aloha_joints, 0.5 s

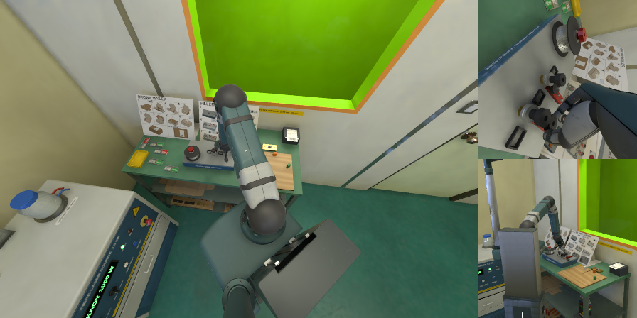R joints 16 57 110 -29 -59, 588 -172 964, 15 -58 -80, 87 46 -17, 13, tips 14 27 125, 15 66 125, 7 44 66. Torso joints 857. Base. Head -35 56. Camera -1 132 1797, 46 -32 -83, -57 -82 0
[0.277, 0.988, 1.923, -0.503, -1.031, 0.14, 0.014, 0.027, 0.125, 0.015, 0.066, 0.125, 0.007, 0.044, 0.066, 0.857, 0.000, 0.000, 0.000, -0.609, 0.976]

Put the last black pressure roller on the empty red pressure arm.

[0.278, 1.050, 1.890, -0.530, -1.032, 0.00, 0.015, 0.032, 0.124, 0.016, 0.063, 0.125, 0.007, 0.044, 0.068, 0.857, 0.000, 0.000, 0.000, -0.609, 0.976]
